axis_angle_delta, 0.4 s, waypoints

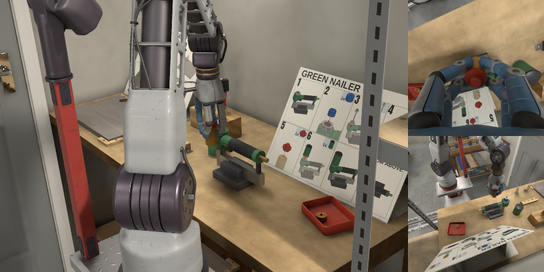R 648 307 166, 0 0 -100, 31 95 0, 8, tips 19 -11 146, 18 13 145, -18 13 145, -18 -13 145. Camera -124 -750 744, 53 74 -41, 80 -60 -6

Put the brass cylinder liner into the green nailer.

position: 5.2 4.3 6.7; rotation: -0.75 0.65 -0.12 0.1; gripper: 0.0; thumb: -0.1 0.9 -0.4; index: 0.0 -1.2 -0.5; middle: 0.0 -1.3 -0.5; ring: 0.0 1.3 -0.5
